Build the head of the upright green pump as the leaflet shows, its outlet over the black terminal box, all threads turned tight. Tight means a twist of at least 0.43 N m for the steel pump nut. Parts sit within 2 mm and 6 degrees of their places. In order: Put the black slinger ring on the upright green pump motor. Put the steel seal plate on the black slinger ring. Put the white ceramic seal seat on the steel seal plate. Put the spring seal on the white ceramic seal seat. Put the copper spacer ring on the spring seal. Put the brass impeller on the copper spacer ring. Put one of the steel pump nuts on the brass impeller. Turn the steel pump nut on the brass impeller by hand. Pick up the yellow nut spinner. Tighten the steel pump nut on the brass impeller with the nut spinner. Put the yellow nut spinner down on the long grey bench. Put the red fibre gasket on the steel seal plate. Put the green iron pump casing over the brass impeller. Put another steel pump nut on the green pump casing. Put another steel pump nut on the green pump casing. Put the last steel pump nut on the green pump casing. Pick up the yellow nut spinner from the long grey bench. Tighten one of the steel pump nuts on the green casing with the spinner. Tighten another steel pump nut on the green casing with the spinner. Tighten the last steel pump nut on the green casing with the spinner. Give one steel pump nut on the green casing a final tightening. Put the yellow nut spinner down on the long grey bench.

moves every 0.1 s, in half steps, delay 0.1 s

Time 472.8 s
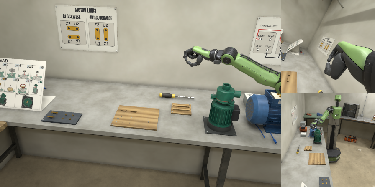C527 R562614560441573533447433552000t517535607i519555608m507545562r489543556e669619505

B500500420
B500500422
B500500426
B500500432
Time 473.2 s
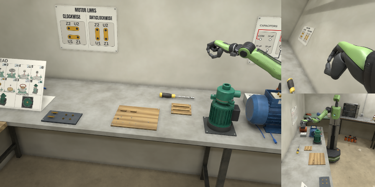C527 R602614594450573546460433563000t517535607i519555608m507545562r489543556e692619516

B500500440
B500500450
R498498499 B500500461
R496500499 B500500474
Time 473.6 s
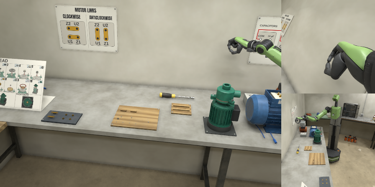C527 R637614614458573554472433569000t517535607i519555608m507545562r489543556e712619521

B500500487
R496500499
R496498499
hold
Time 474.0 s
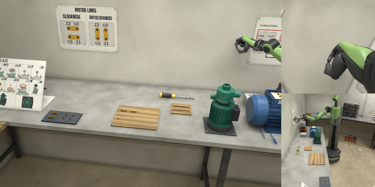C527 R647614619461573556475433570000t517535607i519555608m507545562r489543556e718619522

hold
hold
R484510481496498494500
R464522459490494488500
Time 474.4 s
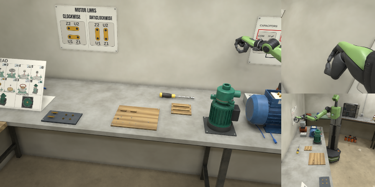C527 R646613618461573556475433570000t517535607i519555608m507545562r489543556e717618522

R447532437483492483500
R442536422480490479500
R441534413481486478500
R443534408481484476500
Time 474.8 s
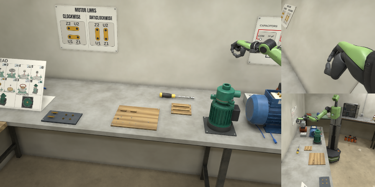C527 R637620606467583546465444575000t517535607i519555608m507545562r489543556e711621518

R447530405481482476500t502505497
R450526402481482476500
R454522397481480478500
R459518394481478478500
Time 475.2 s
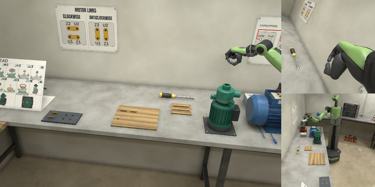C527 R627627586478592531447462576001t518534607i519555608m507545562r489543556e702623511

R464514392481478476500
R469510392483476476500
R474506389483474478500
R479508391484474479500
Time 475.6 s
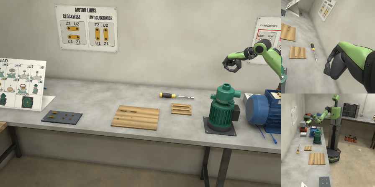C527 R621630564490598516430481569001t519534607i519555608m507545562r489543556e694625503

R486518403486476482500
R490536419487480484500
R493550450491488490500
R496552481
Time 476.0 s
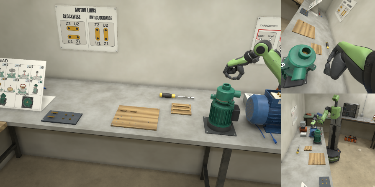C527 R618634543501600506418498557001t519534607i519555608m507545562r489543556e688627494

R499536497
hold
hold
hold
